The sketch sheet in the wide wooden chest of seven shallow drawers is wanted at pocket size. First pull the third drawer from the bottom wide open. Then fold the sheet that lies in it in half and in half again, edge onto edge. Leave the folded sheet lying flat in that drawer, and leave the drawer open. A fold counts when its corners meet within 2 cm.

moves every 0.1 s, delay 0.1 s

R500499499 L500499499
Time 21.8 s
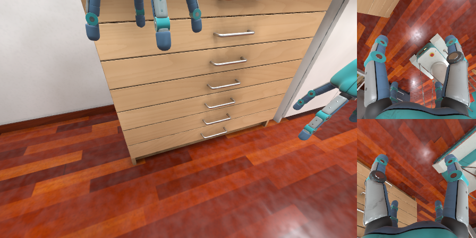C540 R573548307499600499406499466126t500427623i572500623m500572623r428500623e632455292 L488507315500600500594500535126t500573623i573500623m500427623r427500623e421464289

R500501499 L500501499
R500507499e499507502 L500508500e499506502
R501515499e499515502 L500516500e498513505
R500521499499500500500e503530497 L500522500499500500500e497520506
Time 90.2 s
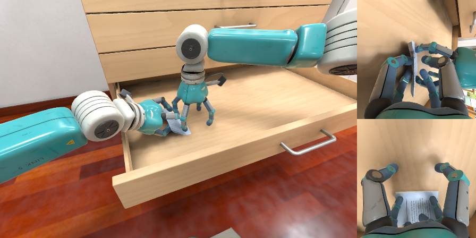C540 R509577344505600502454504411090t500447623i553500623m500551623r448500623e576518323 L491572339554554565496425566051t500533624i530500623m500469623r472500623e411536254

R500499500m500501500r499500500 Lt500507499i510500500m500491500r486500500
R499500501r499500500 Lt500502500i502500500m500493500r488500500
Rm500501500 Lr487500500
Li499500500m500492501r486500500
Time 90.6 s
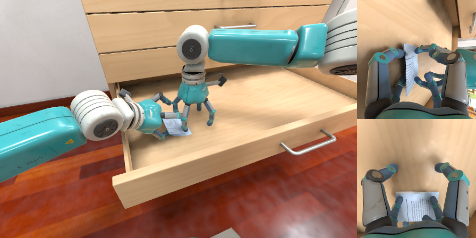C540 R509577344504600501455503411092t500447623i553500623m500553623r447500623e577518323 L491572340553554565496425566062t500540623i540500623m500465623r466500622e411535254

Lm500491501r485500500
Lm500490501r484500501
Lm500490501r484500501
Lm500489501r483500501
L500500497499503502500m500489500r483500500
Rm500499501 L494499495495508506500m500488500r483500500
L490498493491510509500r483500499
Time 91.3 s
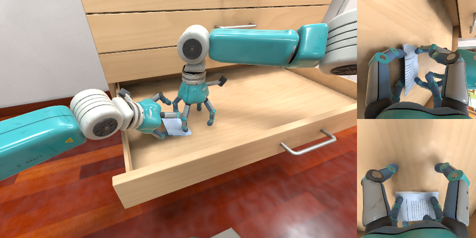C540 R509577344504600501455503411093t500447623i553500623m500554623r447500623e577518323 L490572340554556563499426567064t500540623i540500623m500462623r462500623e408532258

L489498492488510511500m500490500
R500499500 L488497494487508512500r493500499
L488495496488507512500m500495500r498500500
L490493497489506512500m500500501r509500501
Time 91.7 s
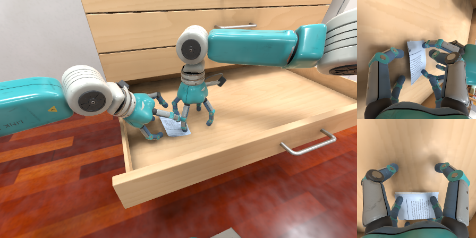C540 R509577344505600502454504411092t500448623i553500623m500553624r447500623e576518323 L485571336551574544519441578074t500540623i540500623m500453623r448500623e402521269

R500500500 L490493498488505513500m500506500r512500501
Rm500499500 L490493498488504514500m500508500r511500500
L491493498489504514500e508477521
L492494498489504514500
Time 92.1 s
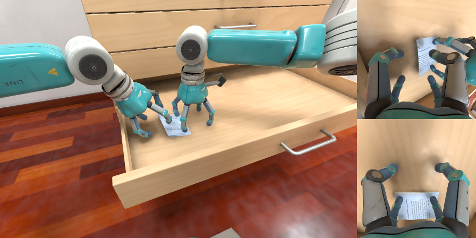C540 R509577344505600501454503411092t500448623i553500623m500553624r447500623e576518323 L481569335539588528533458584070t500540623i540500623m500457623r457500623e403514275

R500500500m500499500 L493495498489503514500
L494497498489502514500
L495498499489501514500
Rm500499500 L496499500492501512500
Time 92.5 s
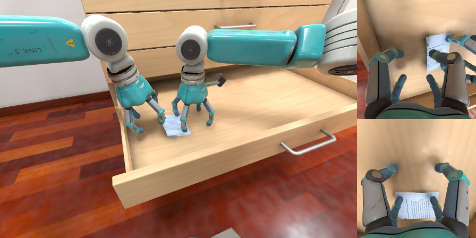C540 R509577344505600501454503411092t500448623i553500623m500553623r447500623e576518323 L477568334520597511544481588067t500540623i540500623m500460623r460500623e410506283

L498499500496501506500
hold
hold
R500496499
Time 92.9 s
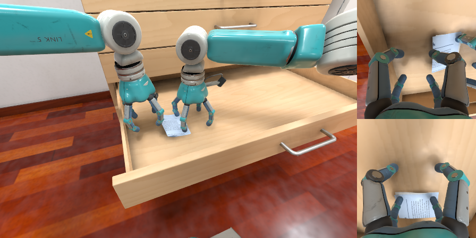C540 R509577344505600501454503411092t500448623i553500623m500553623r447500623e576518323 L476568334510599503546493588067t500540623i540500623m500460623r460500623e416503286

R500493499500501499500
R500491500
R499491499
R498491499m500501500
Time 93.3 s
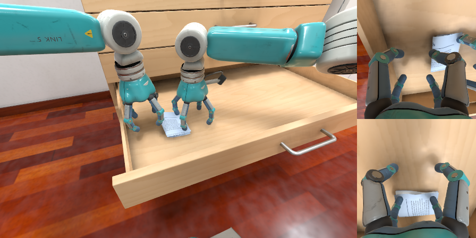C540 R509575344506600501453504412091t500448623i553500623m500552623r447500623e576517324 L476568334510599503546492588067t500540623i540500623m500460623r460500623e415503286

R498491499
hold
hold
R500499500
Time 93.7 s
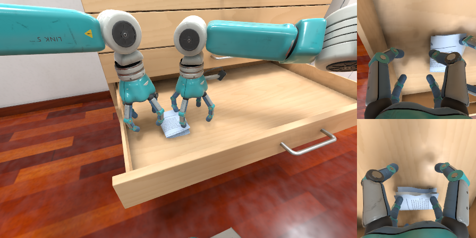C540 R508572344506600501453504412092t500448623i553500623m500553623r447500623e576517324 L476568334510599503546492588067t500540623i540500623m500460623r460500623e415503286

hold
L500499499
R501501499 L500503499
R501504500 L499508499
R502506500 L499511499
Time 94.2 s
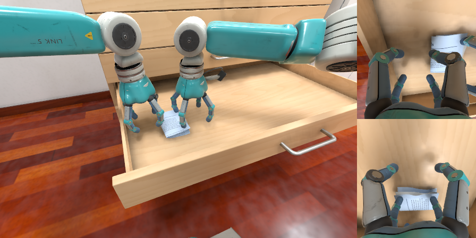C540 R508574344506600501453504412092t500448623i553500623m500553623r447500623e576517324 L476570334510599503546492588067t500540623i540500623m500460623r460500623e416504286

R502505500 L499511500
R502505500 L499510500
R501505500 L499509499
R501505500 L500505499
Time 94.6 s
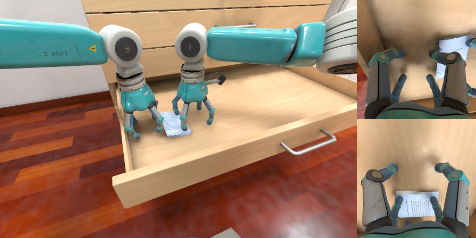C540 R509577344506600501453504412092t500448623i553500623m500553623r447500623e576518323 L475575334510599503546492588067t500540623i540500623m500460623r460500623e417506285

R501505500
R501503500
Rm500499500
hold
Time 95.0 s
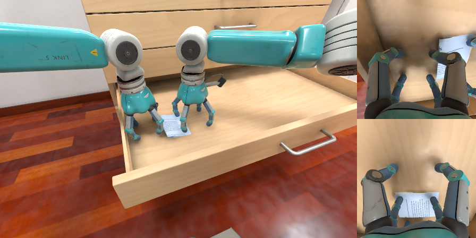C540 R509577344505600501454503411093t500448623i553500623m500554623r447500623e576518323 L475575334510599503546492588067t500540623i540500623m500460623r460500623e417506285

hold
hold
R502501500
Rm500498501
R501500499
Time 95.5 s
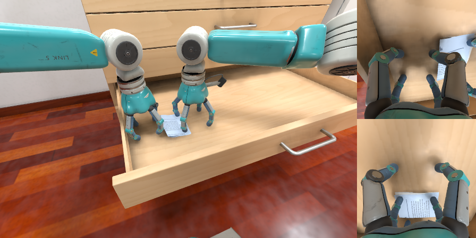C540 R509577344505600501453503412092t500448623i553500623m500553623r447500623e576518323 L475575334510599503546492588067t500540623i540500623m500460623r460500623e417506285

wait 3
Rr500500501 L502500500500500501500
R501500500 L504501501
L506500502500500501500
L506499502500500501500
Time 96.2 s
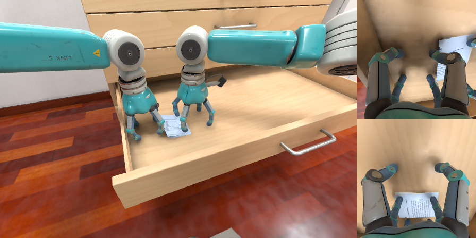C540 R509577344505600501453503412092t500448623i553500623m500553623r447500623e576518323 L476576334509600503546493588067t500540623i540500623m500460623r460500623e419506285

L506499501
L506499501
R501501500 L506498502
L507498501
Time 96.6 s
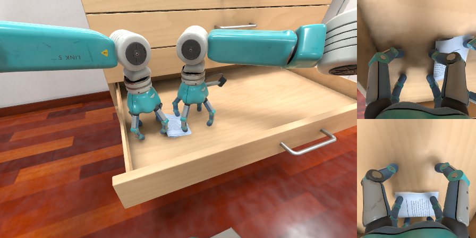C540 R509577344505600501454503412092t500448623i553500623m500553623r447500624e576518323 L478576335508600503546493589065t500538623i540500623m500460623r460500623e422506286

L507498501
R500500499m500499500r500500499 L507499501t500503500
L508499501
Rm500501500 L507499501r499500501
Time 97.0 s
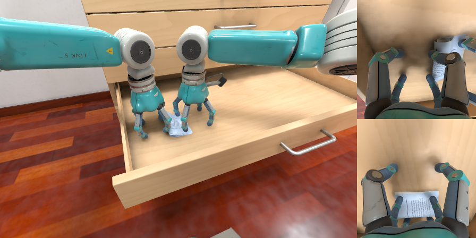C540 R510577344505600501453504412090t500448623i553500623m500551623r447500623e576518323 L481576335508600503546493588066t500539623i540500623m500460623r462500623e425505286

L505499501
Rm500503500 Lt500501501r496500501
L502499500r495500501
R499500499m500504500r500500501 Lr494500501
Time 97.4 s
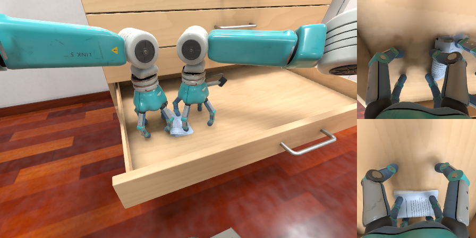C540 R510577344506600501453504412089t500447623i553500623m500550623r447500623e576518323 L482575336508600503546493588067t500541623i540500623m500460623r464500623e426505286

Rm500505500 L502499499499499500500r493500501
L502499499496497498500
Rm500506500 L503498499494495496500r493500501
Rm500507500 L504498499495493497500t500500499r492500501
L504498499497493499500r491500501
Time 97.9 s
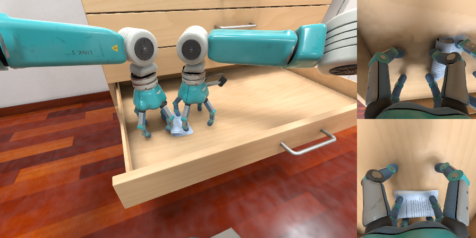C540 R510577344505600501454504412089t500447623i553500623m500550623r447500623e577518323 L482575336512599498542497591068t500541624i540500623m500460623r463500623e427505286

Rm500507499r499500500 L503499499498495500500t500499500
Rm500508499 Lr494500500
hold
R500500499 Lr497500500
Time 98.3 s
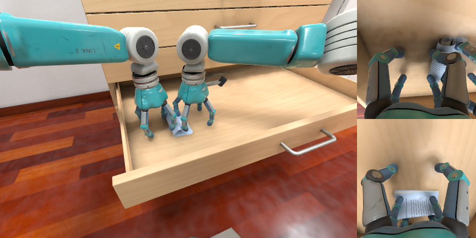C540 R509577344505600501453504412091t500447623i553500623m500552623r448500623e576518323 L483575335512599496536499593067t500540623i540500623m500460623r457500624e428505286

L500499500501500500500r499500500
Rm500507500r497500500 L501498500506501501500
L502497500510502501500r500500499
L503498500508504501500r501500499
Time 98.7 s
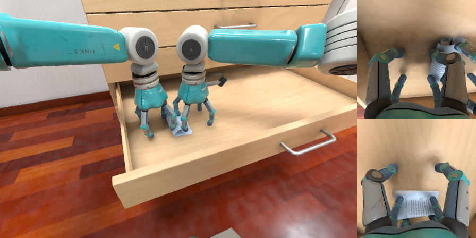C540 R510577344505600501453504412092t500447623i553500623m500553623r448500623e576518323 L484575336511599502537494593066t500539623i540500623m500460623r457500624e425505286

L503499501504506500500r502500499
Rm500505499r496500500 L504499502502507499500r502500500
L503499502502507499500t500501499
L503499501501505500500r501500500
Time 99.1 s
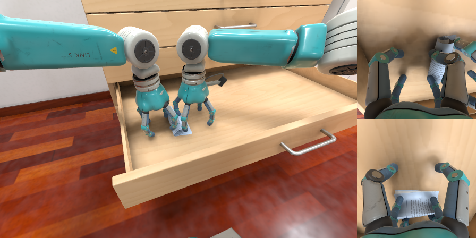C540 R510577344505600501453504412093t500448623i553500623m500554623r449500623e577518323 L484575337512599507545488589066t500539623i540500623m500460623r459500623e425505286

R499500499m500504499r495500500 Lr501500501
Lt500501500
Lr501500501
Rm500503500 L501499499500500500500
Rr494500500 L497497497500499501500t500501501r501500500
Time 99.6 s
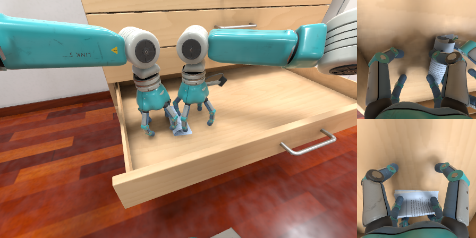C540 R510577344505600502454504412093t500448623i553500623m500554623r448500623e577518323 L485575337512599507547488587066t500540622i540500623m500460623r460500623e425505286

L493495496500497501500
Rm500502500 L490494496499497502500
L490493496498498503500
Rm500501500r496500499 L493490497497498503500t500499500
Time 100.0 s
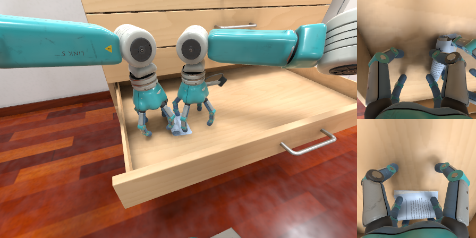C540 R509577344505600501453504412094t500448623i553500623m500555623r446500623e576518323 L482573336510599507545489589067t500540623i540500623m500460623r461500623e422505286

Rm500499500 L495489498497497503500r499500500
Rr499500499 L500488500498497502500
R500500499 L504489501498497502500
Rm500498500r501500500 L504493500498498502500
